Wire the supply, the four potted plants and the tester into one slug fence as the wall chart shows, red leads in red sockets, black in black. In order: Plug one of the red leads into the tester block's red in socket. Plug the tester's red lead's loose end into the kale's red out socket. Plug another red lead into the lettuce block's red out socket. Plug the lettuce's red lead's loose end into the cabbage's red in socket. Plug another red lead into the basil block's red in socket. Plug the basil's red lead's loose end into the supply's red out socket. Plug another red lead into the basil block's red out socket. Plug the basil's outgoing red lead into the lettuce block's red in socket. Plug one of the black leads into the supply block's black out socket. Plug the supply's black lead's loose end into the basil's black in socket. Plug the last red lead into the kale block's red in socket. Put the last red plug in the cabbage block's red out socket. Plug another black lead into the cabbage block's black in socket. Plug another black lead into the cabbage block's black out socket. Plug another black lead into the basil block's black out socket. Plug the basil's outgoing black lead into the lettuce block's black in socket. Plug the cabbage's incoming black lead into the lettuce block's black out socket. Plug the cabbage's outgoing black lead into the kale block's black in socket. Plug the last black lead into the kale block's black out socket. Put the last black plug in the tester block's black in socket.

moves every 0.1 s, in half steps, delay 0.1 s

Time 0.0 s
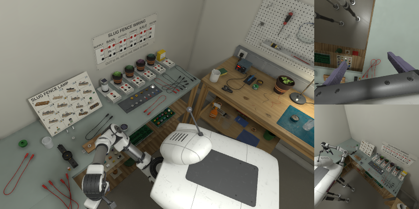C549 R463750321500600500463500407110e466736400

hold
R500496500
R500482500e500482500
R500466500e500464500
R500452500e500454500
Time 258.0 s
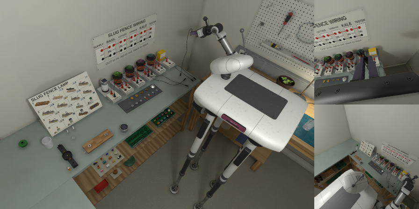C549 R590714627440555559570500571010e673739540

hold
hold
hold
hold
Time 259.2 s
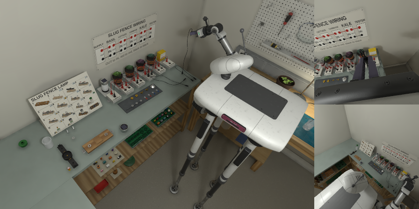C549 R590714627440555559570500571010e673739540

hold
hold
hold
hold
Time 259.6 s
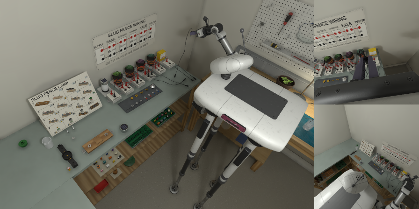C549 R590714627440555559570500571010e673739540

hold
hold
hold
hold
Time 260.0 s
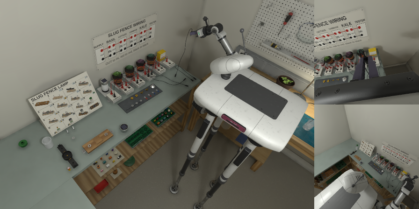C549 R590714627440555559570500571010e673739540

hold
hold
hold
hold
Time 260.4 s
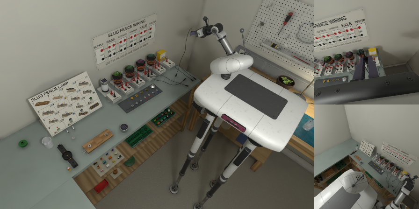C549 R590714627440555559570500571010e673739540

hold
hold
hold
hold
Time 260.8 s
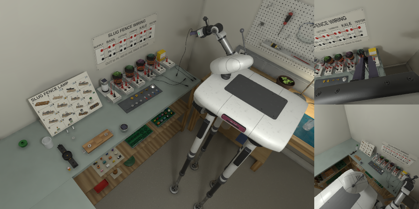C549 R590714627440555559570500571010e673739540

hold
R500514496
R497534492
R487560487
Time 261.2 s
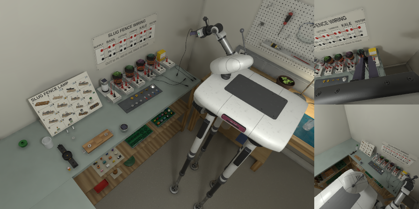C549 R590715626440555559570500572010e674739540

R474578481
R451584475
R435580473
R423574472
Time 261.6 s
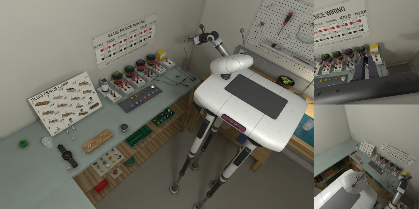C549 R585730623440554559570500571010e677746538

R418570471
R414568471
R412564471
R412560471
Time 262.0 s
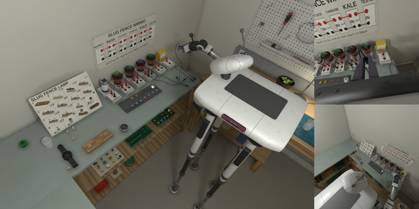C549 R568745617440555559570500571010e675747541

R410558470500500502500
R408554470
R406550470
R406548470
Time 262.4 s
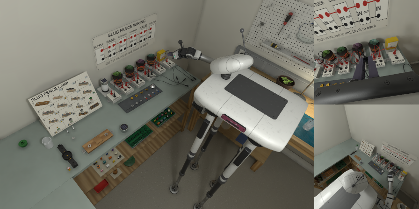C549 R549757611440554559570500571010e667746550

R406550470
R406550468e425498552
R406550468
R406548470
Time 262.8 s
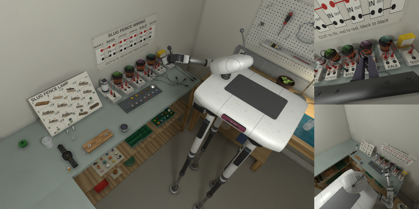C549 R528768605440554559570500571010e653746561

R406550470
R410556470
R417562473
R431576477e424538526
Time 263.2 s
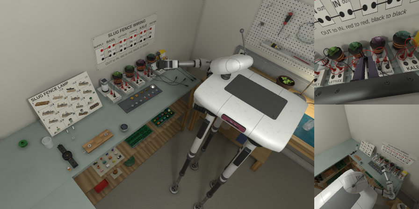C549 R509779599440554559570500571010e634750572

R450590483
R475598491
R492596497
R500574500e496546502
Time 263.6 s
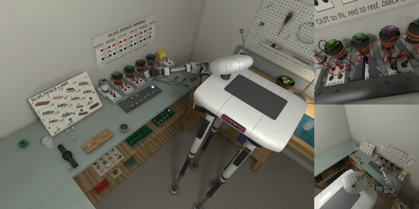C549 R497797596440554559570500571010e621760576

R500548500
R500522500
R500508500
hold
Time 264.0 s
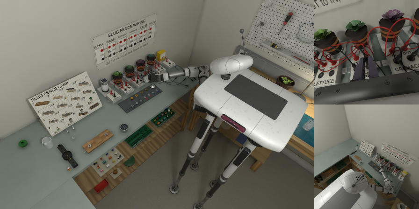C549 R497809596440554559570500571010e621768576

hold
hold
R498504498498500498500
R498510498496500496500
R498514498
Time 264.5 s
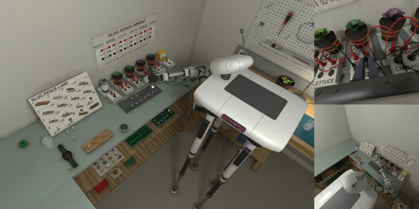C549 R497809596440555559570500571010e621768577

R498512500
R500512500
R500512500
R500512500
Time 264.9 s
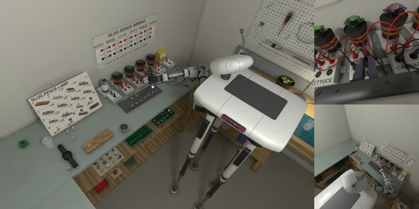C549 R497812596441556558570500571010e620769577

R500512500
R500512500
R500512500
R500510500498500498500
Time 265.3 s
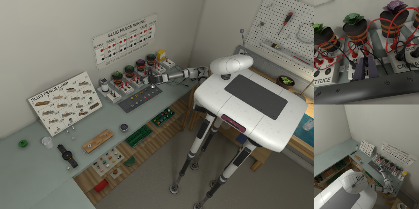C549 R497814596440555558570500571010e620770577

hold
hold
R500514500
R500524500
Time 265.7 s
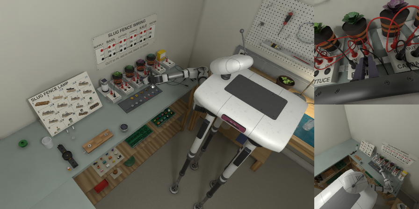C549 R497814596441556558570500571010e620771577

R500528500e500508500
R500530500
hold
hold
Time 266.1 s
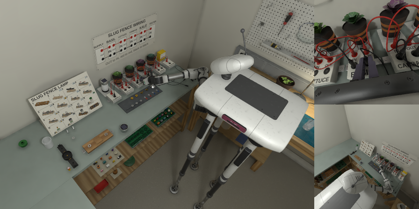C549 R497815596440554559570500572010e620772576

R500520500
R500510500
R500506500
R500504500
hold
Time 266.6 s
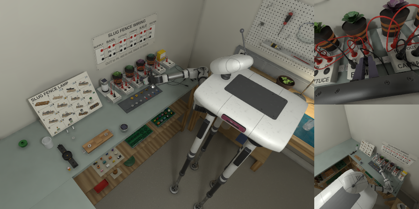C549 R497815596440555558570500571010e620771576

hold
R500504500
R500502500498500496500
R498498502495500494500
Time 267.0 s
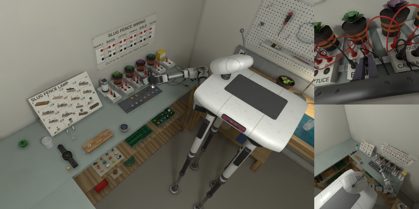C549 R497815596441556558570500571010e620771577

R498496502495500494500
hold
R500504500500500500500
R500516500
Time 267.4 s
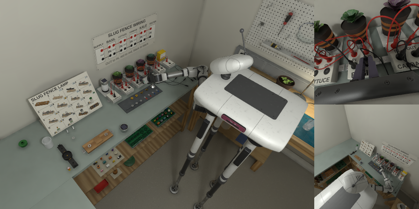C549 R497815596443560556570500571010e619768577

R500524500
R500530500
hold
R500522500
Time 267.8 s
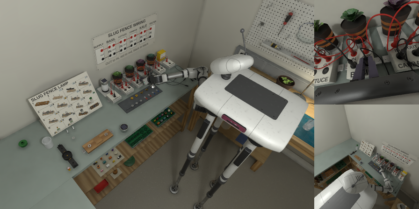C549 R497816596442558557570500572010e619771577

R500516502e494494501
R500506500
R500500500
R500498500
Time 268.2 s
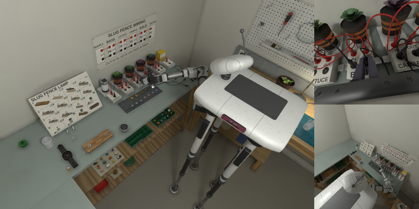C549 R497816596442559557570500571010e619770577

R500496500
hold
hold
R500496500500500500514
hold
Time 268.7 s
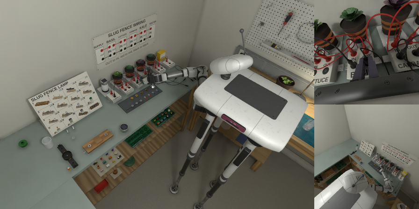C549 R497816596443560556570500571010e619769577

hold
hold
hold
hold
R504498498
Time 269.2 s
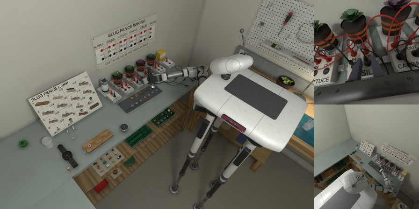C549 R497815596443560556570500571024e619768577

R507494493
R515484486
R526474477498496498500
R531468468493488495500
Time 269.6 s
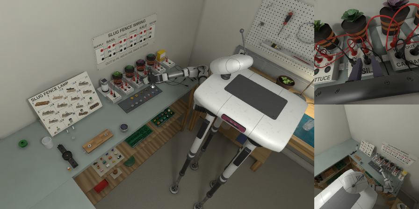C549 R498814594443560556570500571024e620768577

R533464466489480487500e541436490
R533462468486474481500e541418486
R533460468486470479500
R533460470485468477500
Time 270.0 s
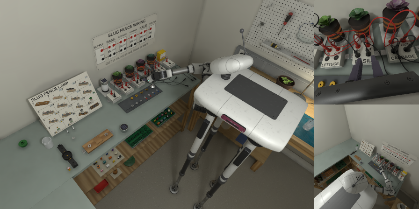C549 R505806588441568544560500580024e628756574

R531458470487468477500
R532458476489468477500
R538460482489468477500
R544468493491468475500
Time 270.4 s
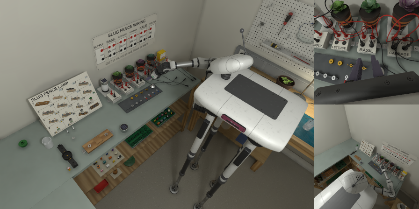C549 R512797582445580525541500591024e633742570

R551478507491468475500
R552488518493470475500
R553496526495470474500
R552500531497468474500
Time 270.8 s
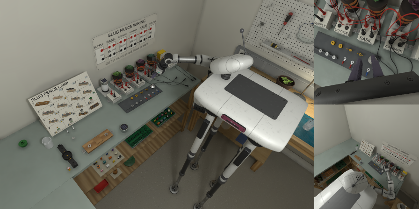C549 R522792582457590509520500598024e637740568

R550504533497468474500
R550508535499470474500
R550508535503470474500
R550506535503470474500
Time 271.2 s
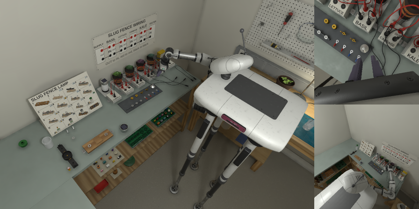C549 R533793589473596499497501600024e636740568

R548506535505470475500
R548508535505470475500
R550508535507470475500
R550508533509470475500
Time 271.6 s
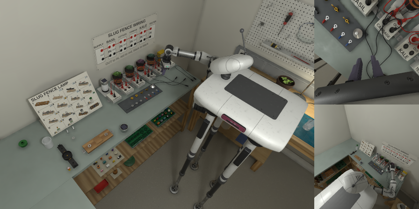C549 R543794596492600497475500597024e634739569

R550508533512470477500
R550508535512468477500
R552508535512470477500
R552508535514470478500
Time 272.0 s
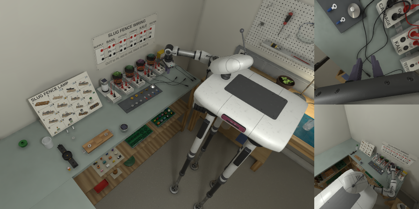C549 R554796603509600504454500589024e633736568

R550510533516470480500
R550516533516470480500
R548520533518470482500e523500491
R546526531518468482500e532524497
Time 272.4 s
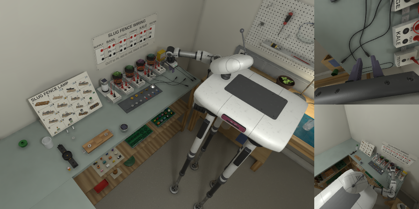C549 R565798609522596518435500576024e636734566

R541534526518468484500e532530497
R537542522520470484500e529518493
R530546519523470485500e523508491
R522542514517476490500e517508494
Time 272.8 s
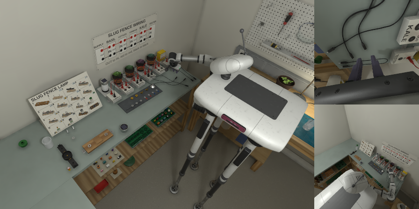C549 R574805615527589536420500560024e642738565

R513532509510486495500e514508497
R507518505506494497500e506506499
hold
hold
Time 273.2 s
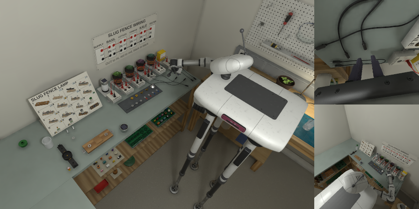C549 R577812617527584547413500549024e645739564

R500500500
hold
R502514500
R502538502500504500500
R502554504
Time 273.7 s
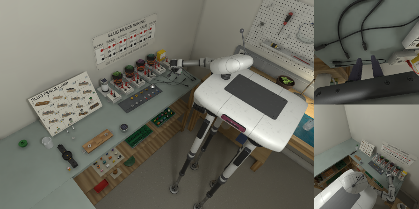C549 R578813617527584547413500549024e645740564

R502558504500504500500
R502548502
R500532500
R500518500
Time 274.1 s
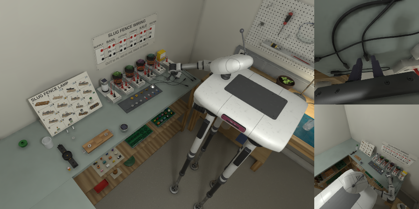C549 R578824618528584547414500552024e643746567

R500508500
R500508500498500500500
R500508500498500500476
hold
hold
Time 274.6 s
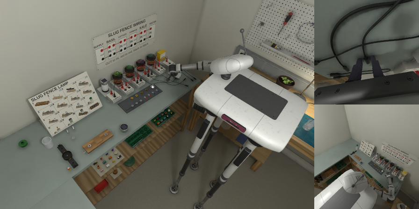C549 R578825618529584547414500552024e643746567

hold
hold
hold
R500502502
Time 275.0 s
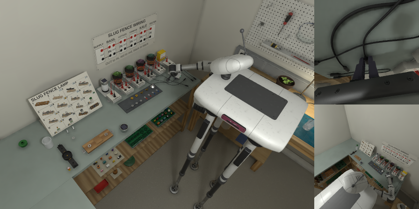C549 R578825618529583547414500552011e643746567

R498488500
R496462500496504502500
R494430501490512505500
R492410501485520510500e499472492
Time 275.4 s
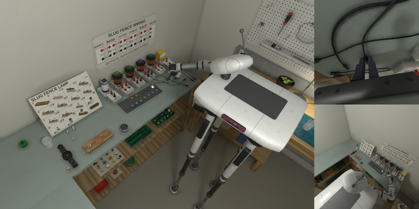C549 R577822618528584546415500553010e643745567

R490402499481526512500
R484404498481528514500
R473404495482528516500
R459412488482528518500
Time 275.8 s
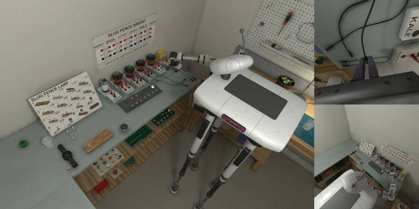C549 R575803618527591530425500566010e642738565

R446420486482530518500
R434432481484530518500
R423444478484530520500
R419452475486528522500
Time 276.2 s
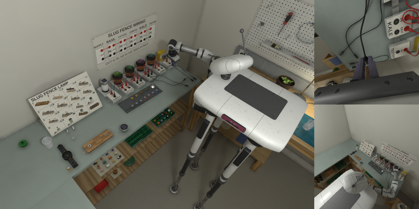C549 R564785615519597513441500581010e634734567

R417456475488528523500
R415458473488530523500
R415458473488530523500
R415458473490528523500
